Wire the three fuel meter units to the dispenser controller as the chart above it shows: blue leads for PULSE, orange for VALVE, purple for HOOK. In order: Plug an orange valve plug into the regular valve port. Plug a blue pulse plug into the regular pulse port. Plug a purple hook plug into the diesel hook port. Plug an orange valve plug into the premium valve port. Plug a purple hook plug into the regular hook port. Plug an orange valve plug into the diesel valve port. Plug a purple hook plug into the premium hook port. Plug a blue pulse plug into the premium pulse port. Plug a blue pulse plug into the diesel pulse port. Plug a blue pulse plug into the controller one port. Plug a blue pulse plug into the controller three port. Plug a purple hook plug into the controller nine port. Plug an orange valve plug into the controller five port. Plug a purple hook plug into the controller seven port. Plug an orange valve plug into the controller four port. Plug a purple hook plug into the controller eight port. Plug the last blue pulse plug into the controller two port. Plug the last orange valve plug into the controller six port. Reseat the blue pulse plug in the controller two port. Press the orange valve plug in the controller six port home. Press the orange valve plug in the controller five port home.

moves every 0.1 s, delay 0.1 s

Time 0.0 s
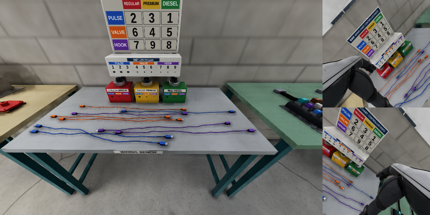C537 R540474330500600500514500599096t515488623i521606624m504606625e554482264 L426475327500600500487500401096t515512623i521394624m504394625e401488273 E508537

hold
R500498499e499498499 L500498499
R500494499e496494497 L500494499e500494498
R499488498e486488493 L500488498e501489497
R499480495501500500500e481482490 L500483498e502484497
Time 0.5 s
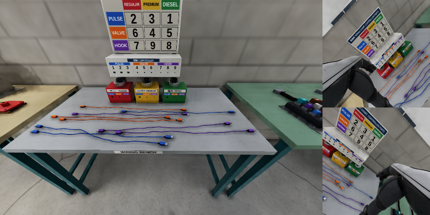C537 R540474331500600500514500599096t515488623i521606624m504606625e551482264 L427475328500600500487500401096t515512623i521394624m504394625e402488273 E508537

R498471489502500500500e487476486 L499478498501500500500e503480497
R498464484503500499500e494472484 L500474499e506476497
R498458481504500499500e496470482 L500471499e511473497
R498460483503500499500e497471483 L500473499e510474497
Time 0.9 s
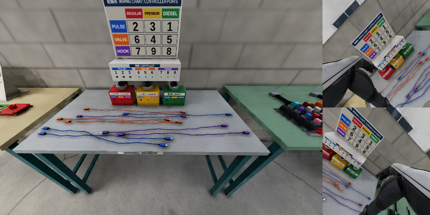C537 R540469329501600505514495599096t515488623i521606624m504606625e548480262 L427474332500600501487501401096t515512623i521394624m504394625e405487276 E508537

R498463485502500500500e498473485 L500475500e508475497
R497467488501500500500e499474487 L500477501e506477497
R498466487501500500500e499474487 L500477501e507476497
R498466487501500499500e498474488 L500477500e506477497
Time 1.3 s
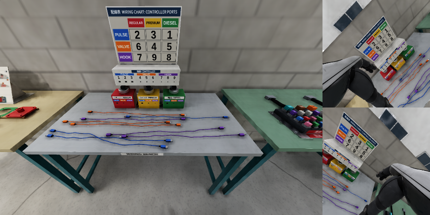C537 R540465327501600509514491599096t515488623i521606624m504606625e548478260 L428474336500600501487501401096t515512623i521394624m504394625e409487279 E508537

R498467488501500499500e498474488 L501477500e506477497
R498469489e498475489 L500478500e505477497
R498468489500500500500e499475489 L500477501e507476497
R498468489501500500500e499475489 L500478501e507477498
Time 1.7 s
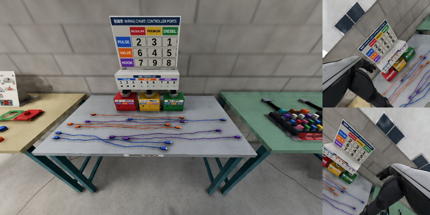C537 R540462325502599512513488598096t515488623i521606624m504606625e548477259 L428474340500600501487501401096t515512623i521394624m504394625e412487282 E508537

R499468489e499475490 L500477501e507477498
R499469490500501499500e499475490 L500478501e506477497
R498469491500501499500e499475490 L500477501500500500500e507476497
R498469491500500500500e499475491 L500477501e508476497
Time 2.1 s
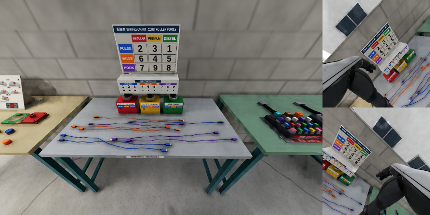C537 R540459324502599515514485598096t515488623i521606624m504606625e548476258 L429474343500600500487500401096t515512623i521394624m504394625e415487284 E508537

R498469491500500500500e499475491 L500478501e508476498
R499472492500500500500e499476493 L501480501e503479499
R499478495e500478495 L500484501e496484501
R499486497e500485497 L499490502500500500500e497489501
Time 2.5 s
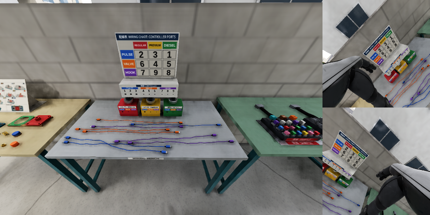C537 R539458323502599516514484598096t515488623i521606624m504606625e548476258 L429476347500600500487500401096t515512623i521394624m504394625e416488287 E508537

R499493499500500500500 Le500495501
L501499501
hold
hold
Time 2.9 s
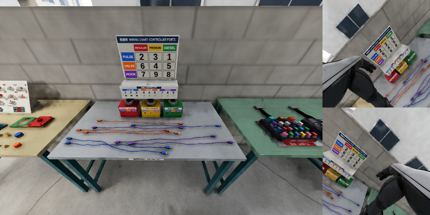C537 R539458324502599516514484598096t515488623i521606624m504606625e548476257 L429477347500600500487500401096t515512623i521394624m504394625e416489287 E508537

hold
hold
hold
Li499500500m500510500
Li497500500m500534493
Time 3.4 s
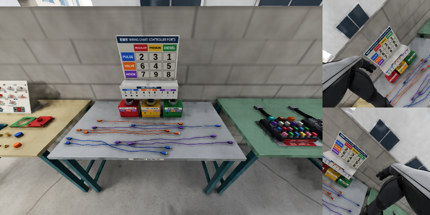C537 R539458323502599516514483598096t515488623i521606624m504606625e548476257 L429477347500600500487500401096t515512623i521394624m504396625e416489287 E508537

Li495500500m501555471
Li495500500m502550457
Lm502529461
hold
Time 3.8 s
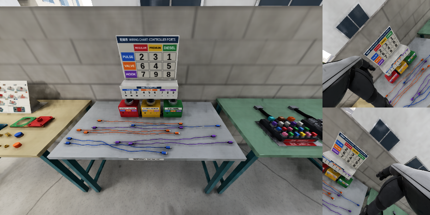C537 R539458323502599516514483598096t515488623i521606624m504606625e548476257 L429476347500600500487500401072t515512623i515395624m506456582e416489287 E508537

Lm500503492
Lm500500494
hold
hold
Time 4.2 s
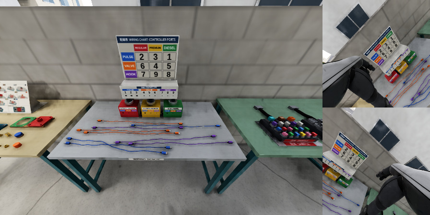C537 R539458323502599516514483598096t515488623i521606624m504606625e548476257 L429476347500600500487500401072t515512623i515395624m506456575e416489287 E508537

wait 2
Ri499500500m500493500
Ri497500500m500467494
Ri495500500m501444473
Ri495500500m502448456
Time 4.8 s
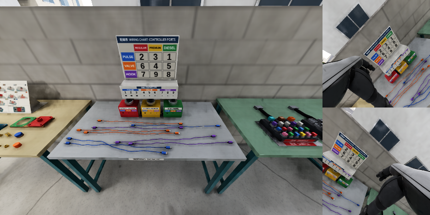C537 R539458323502599516514483598093t515488623i519606624m504586623e548476257 L429476347500600500487500401072t515512623i515395624m506456575e416489287 E508537

Rm502470460
Rm501491477
Rm500498492
Rm500499494
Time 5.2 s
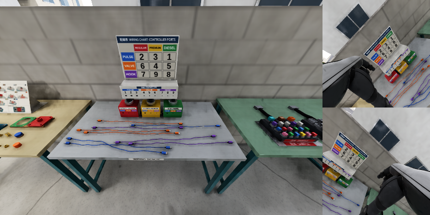C537 R539458323502599516514483598072t515488623i515605624m506544579e548476257 L429476347500600500487500401072t515512623i515395624m506456575e416489287 E508537

hold
hold
hold
hold
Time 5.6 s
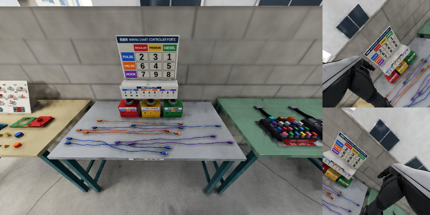C537 R539458323502599516514483598072t515488623i515605624m506543574e548476257 L429476347500600500487500401072t515512623i515395624m506456575e416489287 E508537

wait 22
Rt500503501i500492502 L515502500500508497500t500498501i500502501
Rt500508502i500486502 L531504499500517495500i500504502
Rt500511501i500484501 L539505497501522493500i500506502
Rt500511501i500488500 L540505494502525491500t500493502i500512503m500500498
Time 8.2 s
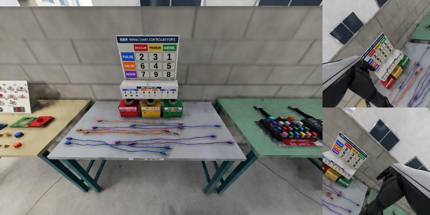C537 R539458323502599516514483598058t515495625i515592626m506543574e548476257 L440478347506600500467502406068t515511624i515398625m506456575e416491290 E508537

Rt500510500i500490500 L538506491502527489500t500495501i500503501m501500500e490517512
Rt500510500i500488500 L535506488503528487500t500492502i500506501m500500499
Rt500510500i500488500 L529506485504528486500t500500499i500497499m500500501
Rt500510500i500489500 L523506483505527486500t500498499i500500499
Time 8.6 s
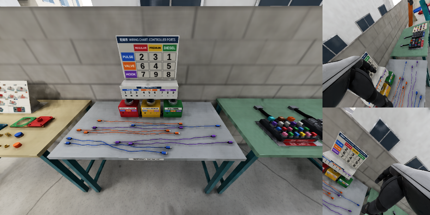C537 R539458323502599516514484598039t515507625i515578626m506543574e547476258 L456480342523597499434515426058t515504625i515405627m506456574e412500296 E508537

Rt500509500 L515507482507526485500t500499499i500500499
Rt500509500i500495500 L508508482508524485500t500496500i500502499
Rt500509500i500495500 L501510482509521485500t500496500i500503500
Rt500510500 L495512482511519485500t500493501i500505501m500500499
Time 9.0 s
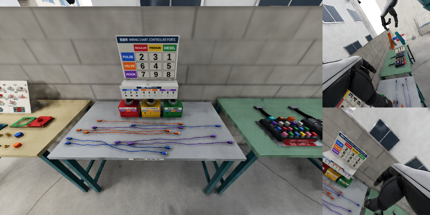C537 R539458323502599516514484598022t515519625i516570626m506543574e547476257 L461484333545589500418541459054t516500624i515406626m506456574e405514301 E508537

Rt500505499i500491499m500501499 L490515483512515486500t500498500i500502500m500501500
Rt500502500i500499500m500501500 L486518485513511487500t500496500i500503500
Rt500503499i500497499 L484521487513507489500e471541490
Rt500502500i500503500 L482524490513503492500t500497500i500503500
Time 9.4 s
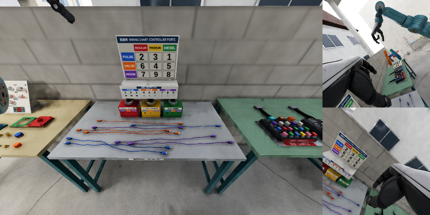C537 R539458323502599516514484598016t515524624i516566625m506544574e548476257 L455491328560580510423560480047t516496625i515410626m506457574e394532300 E508537

L483528493513499494500t500496500i500503500m500499500
L484531496513496497500i500503500
Ri499501500 L486534499512494500500t500497500i500503500
L488536502511492502500t500497500i500503500
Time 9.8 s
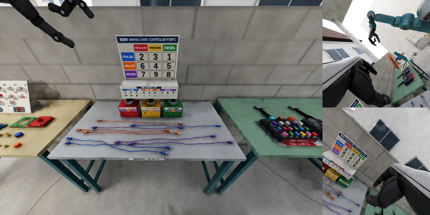C537 R539458323502599516514484598016t515525624i516568625m506544574e548476257 L450503327562574526426566487043t516493625i515413626m506456574e382547290 E508537

L490538506510490505500t500497500i500503500
L491540509508488507500t500497500i500503500
L492543512507488509500t500497500i500503500
L492545514506488510500t500497500i500504500e484511469
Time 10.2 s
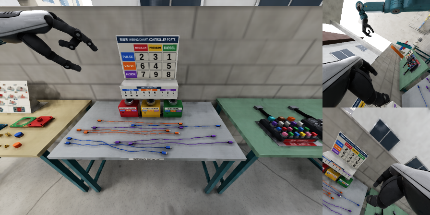C537 R539458323502599516514484598016t515525624i515568625m506544574e548476257 L445520331549574545423561483038t516489625i516417626m506456574e374556277 E508537

L492548515505488511500t500497500i500504500
L491550516503487511500t500495500i500504500
L490551516502487511500t500497500i500505500
L488552516501487510500t500495500i500505500
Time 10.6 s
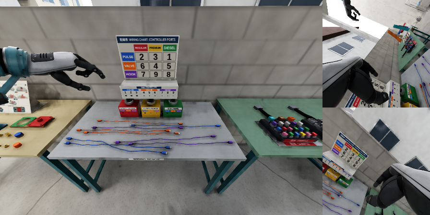C537 R539458323502599516514484598016t515525624i515568625m506544574e548476258 L441541338528578557418550471031t515485625i516422626m506456574e370561266 E508537

L486555515499487509500i500506500
L485557513498486509500t500494500i500506500
L483557510497486508500i500506500
L481558507496485507500t500496500i500505500
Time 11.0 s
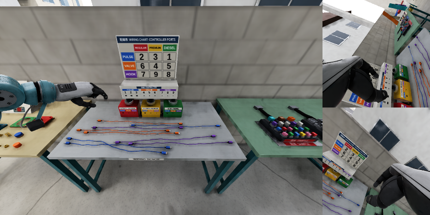C537 R539458323502599516514484598016t515525624i515568625m506544574e548476257 L433565344507581558420539454023t516480625i516428626m506456574e371571259 E508537

L479560504495484507500t500495500
L478560501494484507500t500497499i500505499
L477560496493484506500t500490498i500511497m500500498e511527479
L476560492492484505500t500498499i500502499m500501500e513527478
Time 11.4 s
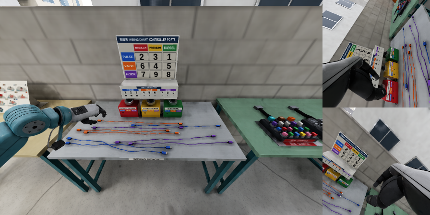C537 R539458323502599516514484598016t515525624i515568625m506544574e548476257 L422594344484586549432526432011t516473624i516437624m506456573e375582250 E508537

L476560487491484505500t499500500i499497500e514524477
L477558484490484506500m500500501
L479555481490484506500
L481552478490486505500
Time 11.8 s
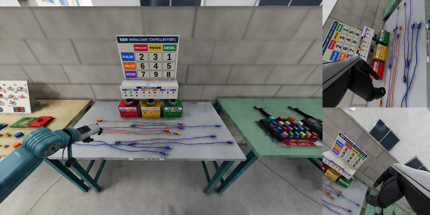C537 R539458323502599516514484598016t515525624i515568625m506544574e548476257 L413615337470589533446513417015t515474624i515433625m506457574e380591240 E508537

L484546477490488504500
L487538479491489504500
L493523487495493503500
L498508495
